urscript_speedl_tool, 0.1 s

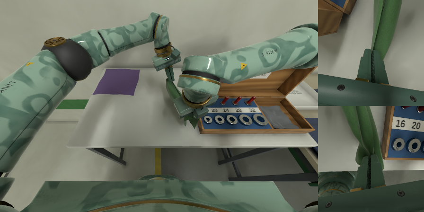R 122 335 207, 20 96 20, 91 -26 31, 3. L 59 339 405, 30 94 -14, -92 25 -30, 3. Base. Head 0 54. Camera 479, 0 81 58, 100 0 0

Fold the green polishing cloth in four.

speedl(in_tool([-0.002, 0.019, 0.009, -0.02, -0.01, 0.14]), a=5) # right
rq_move(247) # right
speedl(in_tool([-0.003, -0.048, 0.014, -0.02, -0.04, 0.16]), a=5) # left
rq_move(246) # left
set_base([0.000, 0.000, 0.00])
set_head([0.00, 0.00])
